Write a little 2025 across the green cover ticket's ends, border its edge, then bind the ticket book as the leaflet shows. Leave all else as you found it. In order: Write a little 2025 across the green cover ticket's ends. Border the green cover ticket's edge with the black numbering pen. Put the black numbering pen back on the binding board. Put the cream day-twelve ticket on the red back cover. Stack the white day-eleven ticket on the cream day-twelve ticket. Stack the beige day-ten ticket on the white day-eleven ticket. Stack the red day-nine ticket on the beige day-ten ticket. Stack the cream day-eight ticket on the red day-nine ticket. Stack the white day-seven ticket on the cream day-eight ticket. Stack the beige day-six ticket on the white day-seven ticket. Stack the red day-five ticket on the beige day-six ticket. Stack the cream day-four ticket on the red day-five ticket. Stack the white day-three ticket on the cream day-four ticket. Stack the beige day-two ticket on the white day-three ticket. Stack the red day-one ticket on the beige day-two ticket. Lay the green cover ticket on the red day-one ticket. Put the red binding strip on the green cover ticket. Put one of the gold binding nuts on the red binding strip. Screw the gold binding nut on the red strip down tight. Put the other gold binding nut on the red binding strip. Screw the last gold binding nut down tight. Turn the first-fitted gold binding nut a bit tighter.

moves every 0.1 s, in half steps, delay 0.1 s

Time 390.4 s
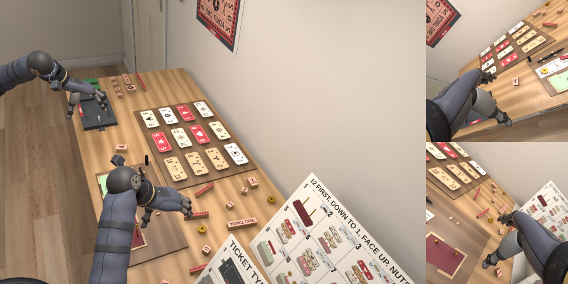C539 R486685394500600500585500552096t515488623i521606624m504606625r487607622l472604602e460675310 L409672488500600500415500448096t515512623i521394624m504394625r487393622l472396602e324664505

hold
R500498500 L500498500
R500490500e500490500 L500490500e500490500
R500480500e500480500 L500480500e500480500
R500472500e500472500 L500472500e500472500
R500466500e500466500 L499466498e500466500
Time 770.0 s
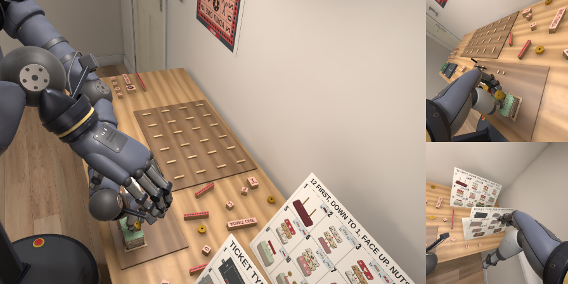C539 R478603342500600500598500482096t515488623i521606624m504606625r487607622l472604602e403593297 L466701398500600500474500404018t515469624i524436625m506438624r490460565l479461559e433627444

L500500500500530500500t501483494i499508498m500506497r500500497l501499497
L501498502500556500500t501484495i499509498m500506498r500500497l501499498
L503498503500578500500l500500498
L503498501500592500500t501486496r500500497l500500498e538480569
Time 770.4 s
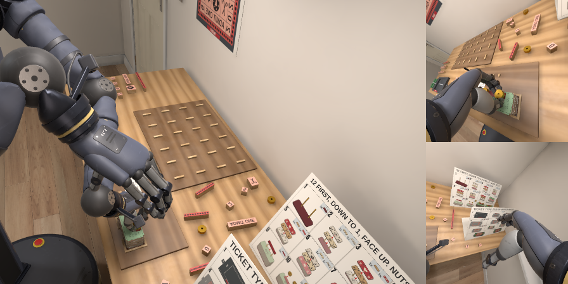C539 R478603342500600500598500482096t515488623i521606624m504606625r487607622l472604602e403593297 L466701398500600500439500420016t516468624i524436625m506438624r490460561l479460555e436627452

L500500500500598500500t501487496i499508498m499505498l500500498
L500500500500598500500t500489497i499507498r500500497l500499498e537464574
L500500500498598501500t500490497i499506498m500503499l500499498
L501500502498598501500t500491498i499505499r499499498l500499498e531454570
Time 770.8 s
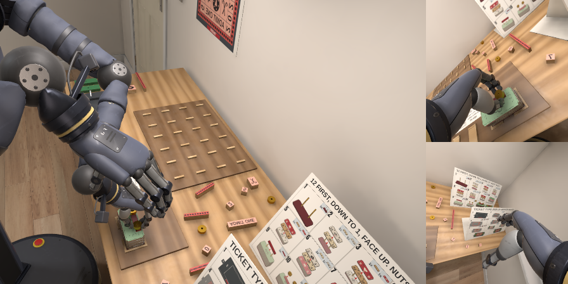C539 R478603342500600500598500482096t515488623i521606624m504606625r487607622l472604602e403593297 L466701398500600500401500483016t515468624i524436625m506438624r491460558l479460553e444620468

L501500502500600500500t500492498
L502500499500600500500i499504499m500502499l500499499e526446554
L502500499498598501500t500493498r500499499
L502500499499598503500t499494499i499504499e523438524
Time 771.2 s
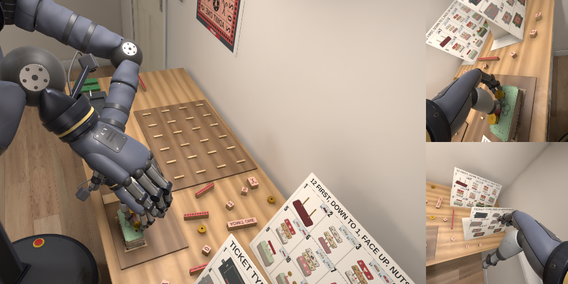C539 R478603342500600500598500482096t515488623i521606624m504606625r487607622l472604602e403593297 L466701398500600500417500555017t516469624i524436625m506438624r490459557l478458551e450609480

L502500499499598503500m500502500r500498499
L501500497498598501500
L501500497498600501500i499504499
L501500497500598500500t500496498i499502499m501501499
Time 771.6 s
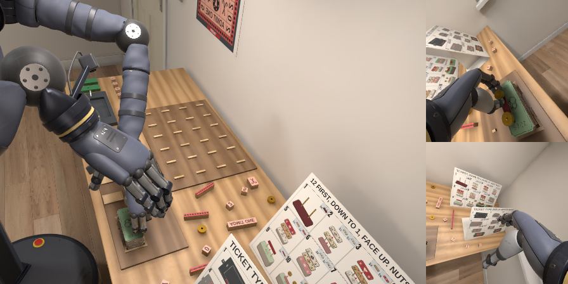C539 R478603342500600500598500482096t515488623i521606624m504606625r487607622l472604602e403593297 L466701398500600500477500597017t515469624i524436625m506437625r490457556l478458551e455593473

L501500496500596500500t500498499r500500501l500500501e500472423
L501498496501596502500m501500500r500501502l501501502e493514451
L499500498501596502500t500494499m500501500r500501503e487542464
L499500498501594502500t500489497i500504499m500503499r500501501e481558464
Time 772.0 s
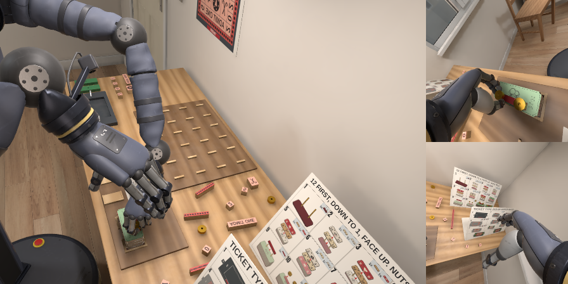C539 R478603342500600500598500482096t515488623i521606624m504606625r487607622l472604602e403593297 L466701398500600500548500588019t515470624i523436625m507437625r490458558l479459553e454593461

L500500500500580500500t500486496i499506499m499505498r500500499l500500499e480560467
L500500500502560499500m500506498r500499498e480550473
L497500499503532501500t500488497m500507498l500499498
Lt500490497m500506498r500499499
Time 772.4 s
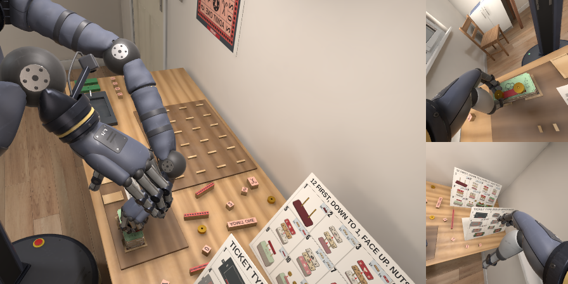C539 R478603342500600500598500482096t515488623i521606624m504606625r487607622l472604602e403593297 L466701398500600500582500557017t516469624i523437625m506437625r490458557l478459552e450603455

L498500501
Lt499491498i500503499m500504499r500499499
L500500500500498500500t500494498i500502499m500503499r500500499
L500500500500494500500t500498500i500501500m500501500r500501500
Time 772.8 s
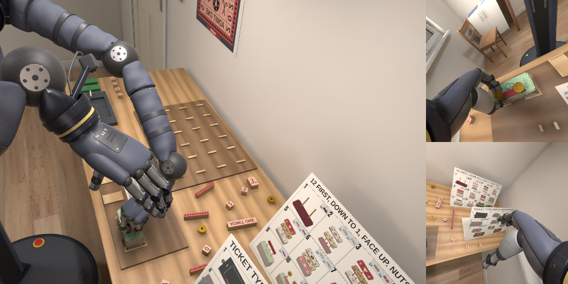C539 R478603342500600500598500482096t515488623i521606624m504606625r487607622l472604602e403593297 L466701398500600500582500557017t515469624i524437625m506437625r490457556l478458551e450603455

L500500500499486498500t500501500i500499500m500499500r500500501
L500500500499466498500t500502500i500498500m500498500
L501502502500442500500t500503500i499496500m500496500
L501500502498416501500t500504500i499495500m500495500l500500501
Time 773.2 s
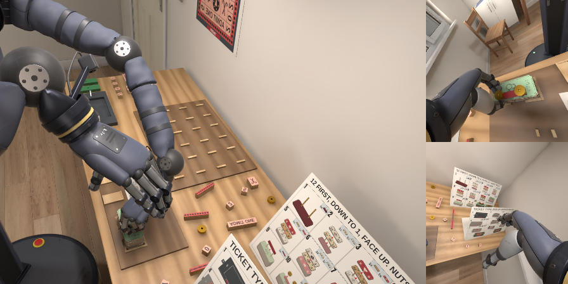C539 R478603342500600500598500482096t515488623i521606624m504606625r487607622l472604602e403593297 L466701398500600501565499576022t515472624i523435625m506435625r490457557l478458551e452600462

L500498500498398501500t500504500i500496500r500502503l500501501
L500498500500392500500m500497500r500501503l501502505
L497498499500390500500r500503504l500501503
L499498498497390499500r500503504l501502504
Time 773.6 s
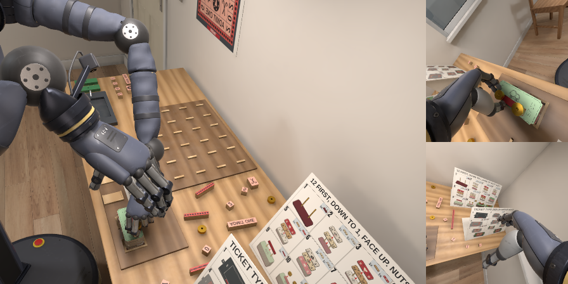C539 R478603342500600500598500482096t515488623i521606624m504606625r487607622l472604602e403593297 L466701398499600500490500600030t515476624i523431625m506430625r490459560l479460555e455591470

L502500499497392499500r500502504l501502503e500496489
L501500502500392500500r500500502e493542517
L498502505502392499500r500500502l500500502e482584534
L498502505503392501500r500500502e470606523
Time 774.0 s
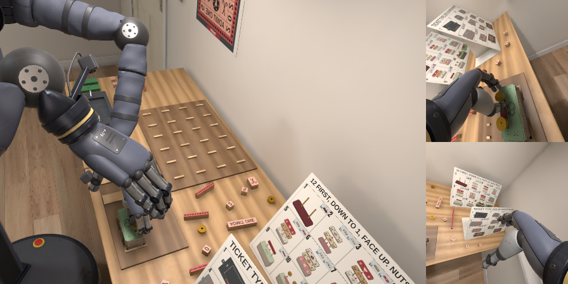C539 R478603342500600500598500482096t515488623i521606624m504606625r487607622l472604602e403593297 L466701398500600499421501561030t515476624i523431625m506430625r490461564l479462558e454598472

L499502503503390501500r500500502e460614500
L500502500502390499500r500499501l500500501
L497502499502390499500
L499502496502390499500l500500501
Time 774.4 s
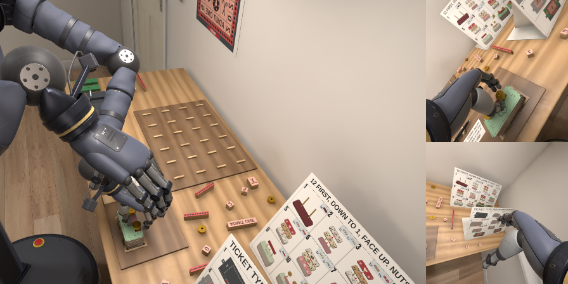C539 R478603342500600500598500482096t515488623i521606624m504606625r487607622l472604602e403593297 L466701399500600499402500482030t515476624i523431625m506430625r491460566l479462559e445618467

L499502496502390499500e458546419
L499500498500392500500
L499500498500396500500
L497504499501410502500
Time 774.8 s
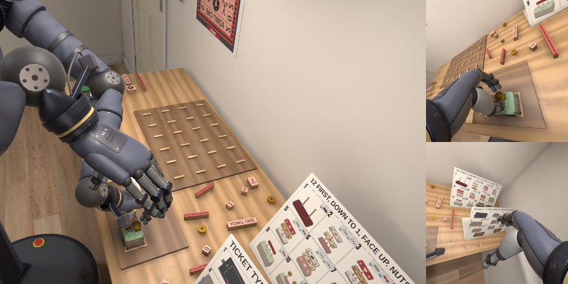C539 R478603342500600500598500482096t515488623i521606624m504606625r487607622l472604602e403593297 L466701398500600499445500416030t515476624i523431625m506430625r491460566l479461559e437626451

L496502499501432502500
L498500501502464499500
hold
hold
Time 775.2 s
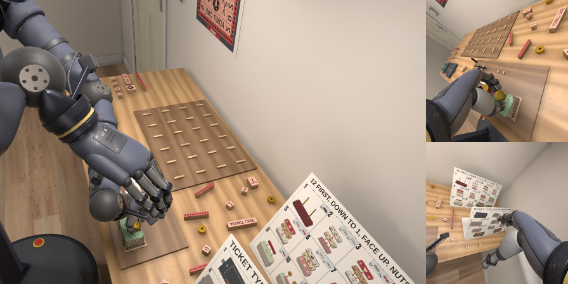C539 R478603342500600500598500482096t515488623i521606624m504606625r487607622l472604602e403593297 L466701398500600500475500403030t515476624i523431625m506430625r491460566l479461559e433627444

hold
Lt500495500i500504500m500505500
hold
Li500504500m500505500
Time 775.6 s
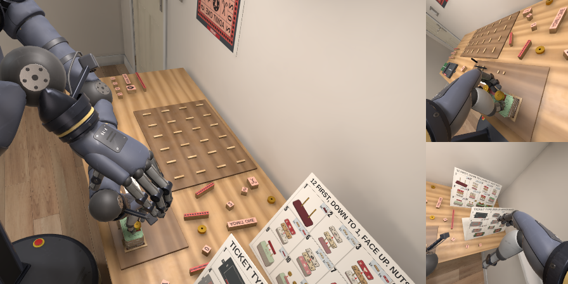C539 R478603342500600500598500482096t515488623i521606624m504606625r487607622l472604602e403593297 L466701398500600500474500403024t515473624i523433625m506434625r491460566l479461559e433627444

Lt500500499m500501500
Lt501493498i500502499m500503498l500499499
Lt502484495i499506498m500507497r500500497l501499498
Lt502475492i499510497m500511496l501500497
Lt503473489i498512496m499512495l501500497
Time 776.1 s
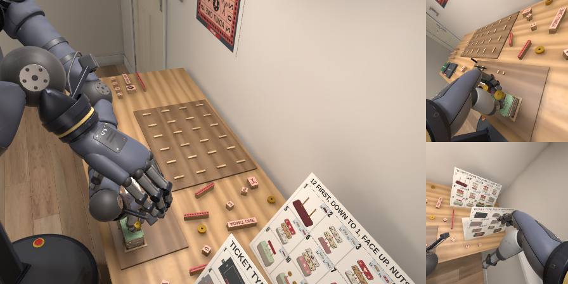C539 R478603342500600500598500482096t515488623i521606624m504606625r487607622l472604602e403593297 L466701398500600500474500403018t516469623i523437624m506437624r491460564l479461558e433627444

L501500502500506500500t502475490r500500497
L501500502500528500500t502476491m499512495l500500498
L501500502500552500500t501478492i499510497m500511496r499500497l500500498
L501500502498576501500t501480493i499509497m500510496r499500497l500500498
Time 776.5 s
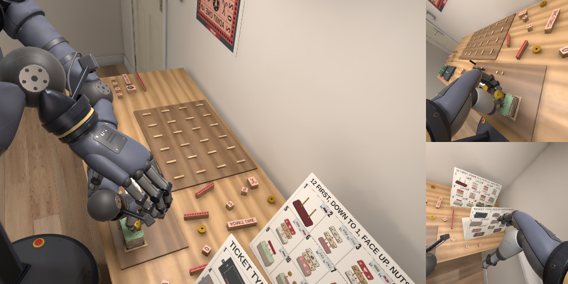C539 R478603342500600500598500482096t515488623i521606624m504606625r487607622l472604602e403593297 L466701398500600500460500408016t516468623i523437624m505438624r491460561l479461555e435627448

L501500502498592501500t500482494i499508498m501508497l500499498e536482570
L501500502500598500500t500485495i499507498r500499497l500499498
L501500502500598500500t500486496i499506499m500507498l500499498e538464571
L500500500500600500500t500487496
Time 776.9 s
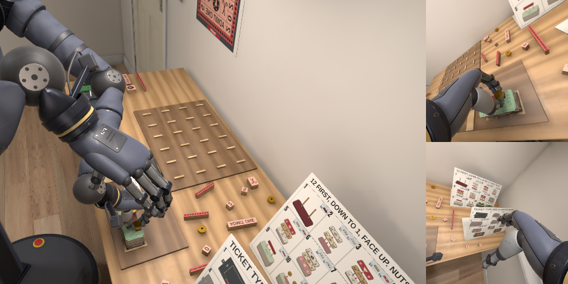C539 R478603342500600500598500482096t515488623i521606624m504606625r487607622l472604602e403593297 L466701398500600500411500454016t516469624i523437624m506437625r490460558l478460553e442622463

L502500499500600500500t500488497i500505499m500506498r500499499l500499499e531456568
L502500499498598501500t499488497i500504499m500505498
L502500499498598501500t499489497i500503499r500498499l500499499e526446556
L502500499500600500500t499490497m500504498
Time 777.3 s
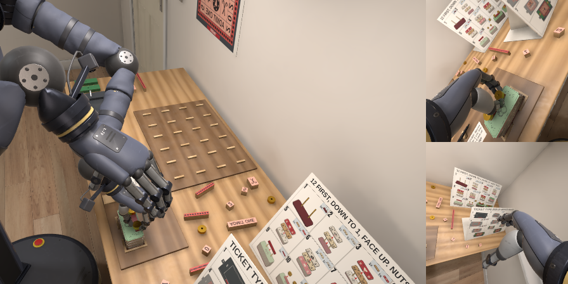C539 R478603342500600500598500482096t515488623i521606624m504606625r487607622l472604602e403593297 L466701398500600500404500527017t515469624i524437625m506437625r490459557l478459551e448612477

L502500499500600500500t499491497i499502499e523438528
L502500499499600503500
L501500497499600503500i499503499
L501500496498598501500t500489497i500505499m500506498
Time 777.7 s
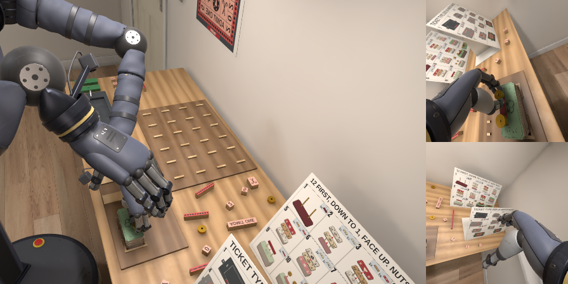C539 R478603342500600500598500482096t515488623i521606624m504606625r487607622l472604602e403593297 L466701398500600501449499586017t515469624i523436625m506436625r490457556l478458551e453597478

L503500497498598501500t500486496i500506498m500507497
L502498495498594501500t501485495m500508497e502468423
L502498495500592500500i499506498e494508453
L499498498503594501500t500485496i499505499e489540470
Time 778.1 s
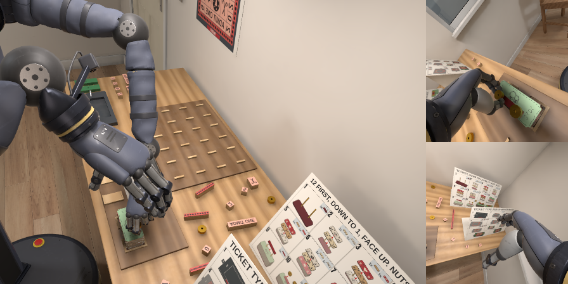C539 R478603342500600500598500482096t515488623i521606624m504606625r487607622l472604602e403593297 L466701398501600499520501598016t515469624i524438624m506437624r490457556l478458551e455590463

L501498497503594501500e482558468
L501500497500582500500e479560465
L499500498500566500500t499487496e479552465
L499500498500538500500t499489497i499504499m500506498
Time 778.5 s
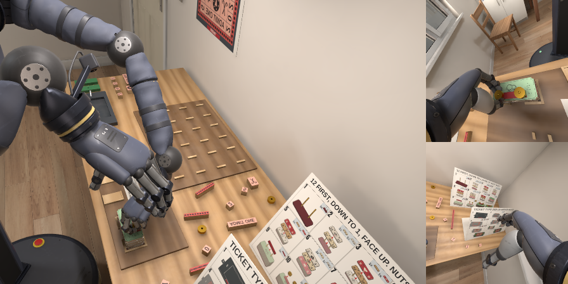C539 R478603342500600500598500482096t515488623i521606624m504606625r487607622l472604602e403593297 L466701398500600500575500566016t515469624i524437625m506437625r490457556l478458551e451602457

Lt499490497m500505498
Lt499491497i499503499
hold
Lt499492498
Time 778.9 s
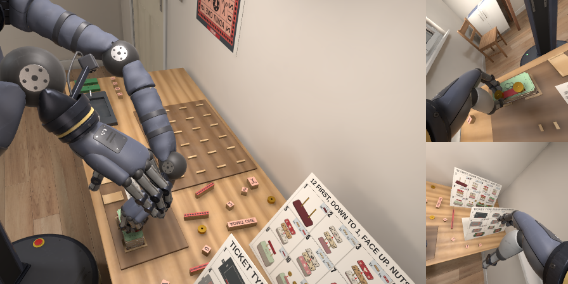C539 R478603342500600500598500482096t515488623i521606624m504606625r487607622l472604602e403593297 L466701398500600500582500557017t515469624i523437625m506437625r490457556l478458551e450603455

Rr500499500 Li500503499
Ri501500500m501500500r500482501l500495503
Ri502500500r501452490l503467506 Lm500504499
Rm502500500r502437461l507440489
Ri502500500r502455449l507442460
